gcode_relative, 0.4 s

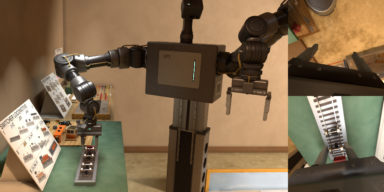R 395 -328 53, 0 0 -100, 55 -84 0, 51. L 440 366 349, 0 0 -100, 0 100 0, 110. Base. Camera 1477 490 605, -88 -44 -21, -45 89 4

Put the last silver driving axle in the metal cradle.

T1 G91 G1 X0.6 Y0.1 Z-3.0 A0.0 B0.0 C0.0 S40.2
